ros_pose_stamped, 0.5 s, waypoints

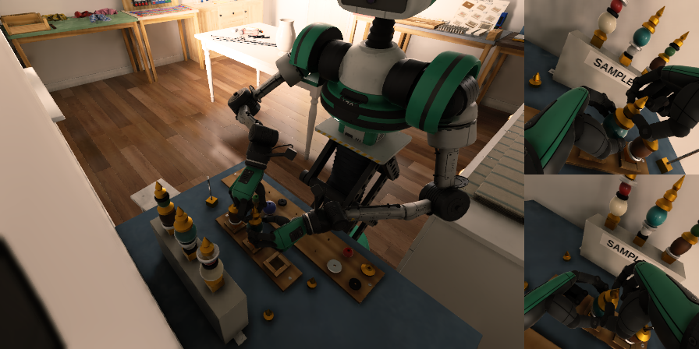R 495 14 134, -1 27 -96, 99 12 3, 10, tips 17 29 106, 18 64 108, 7 44 66, -10 40 59, -21 40 53. L 496 19 95, 31 -89 -33, -94 -33 1, 38, tips 15 -17 125, 24 -70 126, 6 -69 126, -10 -43 56, -22 -42 51. Base. Camera 797 381 702, -50 -56 -66, -75 66 1
right_pose: {position: {x: 0.4945, y: 0.0136, z: 0.1344}, orientation: {x: -0.656, y: -0.742, z: -0.099, w: 0.092}}
right_gripper: {position: 0.0098}
right_thumb: {thumb_x: 0.0172, thumb_y: 0.0289, thumb_z: 0.1065}
right_index: {index_x: 0.0176, index_y: 0.0639, index_z: 0.1076}
right_middle: {middle_x: 0.0065, middle_y: 0.0435, middle_z: 0.0656}
right_ring: {ring_x: -0.0098, ring_y: 0.0404, ring_z: 0.0587}
right_little: {little_x: -0.0215, little_y: 0.0402, little_z: 0.0534}
left_pose: {position: {x: 0.4956, y: 0.0186, z: 0.0954}, orientation: {x: 0.668, y: -0.470, z: 0.468, w: 0.337}}
left_gripper: {position: 0.0380}
left_thumb: {thumb_x: 0.0151, thumb_y: -0.0167, thumb_z: 0.1246}
left_index: {index_x: 0.0241, index_y: -0.0701, index_z: 0.1256}
left_middle: {middle_x: 0.0058, middle_y: -0.0694, middle_z: 0.1257}
left_ring: {ring_x: -0.0098, ring_y: -0.0430, ring_z: 0.0560}
left_little: {little_x: -0.0218, little_y: -0.0417, little_z: 0.0509}
base: {forward: 0.0000, left: 0.0000, turn_left: 0.000}

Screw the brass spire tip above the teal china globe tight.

right_pose: {position: {x: 0.4973, y: 0.0138, z: 0.1344}, orientation: {x: -0.839, y: -0.529, z: -0.119, w: 0.056}}
right_gripper: {position: 0.0121}
right_thumb: {thumb_x: 0.0170, thumb_y: 0.0269, thumb_z: 0.1065}
right_index: {index_x: 0.0179, index_y: 0.0659, index_z: 0.1080}
right_middle: {middle_x: 0.0066, middle_y: 0.0436, middle_z: 0.0656}
right_ring: {ring_x: -0.0098, ring_y: 0.0400, ring_z: 0.0587}
right_little: {little_x: -0.0216, little_y: 0.0396, little_z: 0.0537}
left_pose: {position: {x: 0.4957, y: 0.0194, z: 0.0961}, orientation: {x: 0.669, y: -0.465, z: 0.473, w: 0.335}}
left_gripper: {position: 0.0234}
left_thumb: {thumb_x: 0.0180, thumb_y: -0.0484, thumb_z: 0.1164}
left_index: {index_x: 0.0217, index_y: -0.0537, index_z: 0.1213}
left_middle: {middle_x: 0.0058, middle_y: -0.0554, middle_z: 0.1197}
left_ring: {ring_x: -0.0099, ring_y: -0.0432, ring_z: 0.0559}
left_little: {little_x: -0.0211, little_y: -0.0409, little_z: 0.0516}
base: {forward: 0.0001, left: 0.0000, turn_left: 0.000}
